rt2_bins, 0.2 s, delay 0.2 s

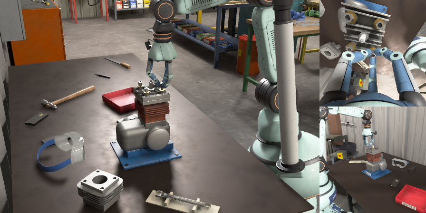R 334 209 271, 0 0 -100, -92 -40 0, 7, tips 0 -11 145, 10 6 145, -10 5 145. Base. Camera -63 1305 711, 32 -85 -41, -94 -35 0

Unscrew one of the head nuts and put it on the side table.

0 128 128 130 128 128 128 255 128 128 128 128 128 128 128 128 128 128 128 128
